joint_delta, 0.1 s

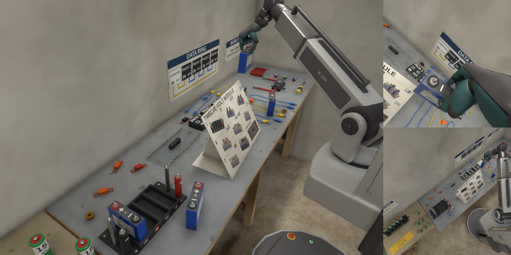R joints 23 114 155 21 -90 -38, 663 -182 398, -10 -3 -99, 94 33 -10, 12, tips 15 24 121, 15 68 123, 7 32 70, -8 29 65, -17 31 57. Torso joints 698. Base. Camera -45 864 762, 61 -57 -55, -69 -72 0

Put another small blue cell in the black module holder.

R444516474516474483488t505538482i509453478m500500500r500500499l501500501 B500500500
